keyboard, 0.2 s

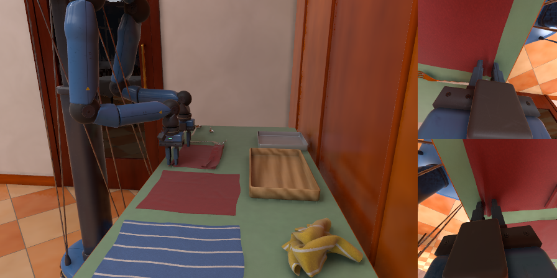R -154 455 1182, 0 100 0, 99 0 -13, 20. L -120 455 1423, 0 100 0, -99 0 13, 23. Base. Camera 468, 0 29 96, 100 1 0

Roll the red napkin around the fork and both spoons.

R> x3 L> d1 s1 x6
